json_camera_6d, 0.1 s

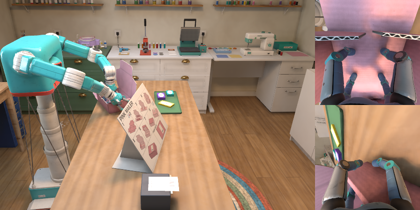R -205 4 1694, 61 47 64, -78 27 56, 33, tips 0 -23 123, 23 0 123, 0 23 123, -25 0 123. L -325 -34 1817, -1 90 43, 24 -42 88, 80, tips 0 46 123, 45 0 123, 0 -47 123, -47 0 123. Base. Camera 773, 1 -90 -43
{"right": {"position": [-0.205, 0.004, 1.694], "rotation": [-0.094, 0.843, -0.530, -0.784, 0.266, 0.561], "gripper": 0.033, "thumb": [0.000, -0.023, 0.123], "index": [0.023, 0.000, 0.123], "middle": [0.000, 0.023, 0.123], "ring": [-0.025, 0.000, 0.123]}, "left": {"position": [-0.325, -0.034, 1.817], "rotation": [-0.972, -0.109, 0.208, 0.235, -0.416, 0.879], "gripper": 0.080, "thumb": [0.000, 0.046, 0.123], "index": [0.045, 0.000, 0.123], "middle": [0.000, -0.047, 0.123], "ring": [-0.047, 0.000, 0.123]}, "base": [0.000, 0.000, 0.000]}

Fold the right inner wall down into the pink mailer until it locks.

{"right": {"position": [-0.197, 0.024, 1.691], "rotation": [-0.088, 0.840, -0.535, -0.770, 0.283, 0.571], "gripper": 0.029, "thumb": [0.000, -0.023, 0.123], "index": [0.023, 0.000, 0.123], "middle": [0.000, 0.019, 0.123], "ring": [-0.017, 0.000, 0.121]}, "left": {"position": [-0.324, -0.021, 1.824], "rotation": [-0.973, -0.101, 0.210, 0.233, -0.424, 0.875], "gripper": 0.081, "thumb": [0.000, 0.047, 0.123], "index": [0.050, 0.000, 0.125], "middle": [0.000, -0.048, 0.123], "ring": [-0.049, 0.000, 0.124]}, "base": [0.000, 0.000, 0.000]}
